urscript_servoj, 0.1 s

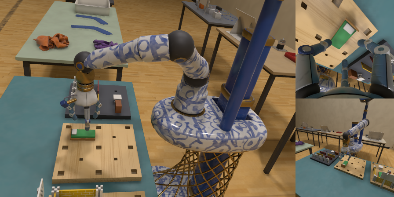R joints -56 53 -65 100 51 65 56, 517 94 72, -3 -3 -100, 14 -99 3, 74, tips 0 -45 147, 38 23 146, -38 22 146. Torso joints 497. Base. Camera 497 920 692, -22 -83 -51, -98 17 15
servoj([-0.9763, 0.9257, -1.1354, 1.7472, 0.8925, 1.1314, 0.9723])
rq_move(123)
set_thumb([0.000, -0.045, 0.147])
set_index([0.038, 0.023, 0.146])
set_middle([-0.038, 0.022, 0.146])
set_torso([0.497])
set_base([0.000, 0.000, 0.0000])

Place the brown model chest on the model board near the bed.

servoj([-0.9778, 0.8548, -1.1375, 1.8244, 0.8440, 1.0879, 0.7754])
rq_move(122)
set_index([0.039, 0.023, 0.146])
set_middle([-0.039, 0.022, 0.146])
